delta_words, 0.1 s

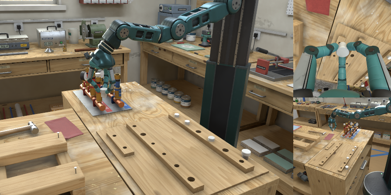R -162 391 1064, 0 100 0, 93 0 36, 25, tips 0 -18 151, 18 10 151, -20 11 151. Base. Camera 594, 1 37 93, 100 -3 0

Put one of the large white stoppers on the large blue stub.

R left 10 up 7 away 30 cw 3 close 1t500531480i459479465m541478466 B500500500
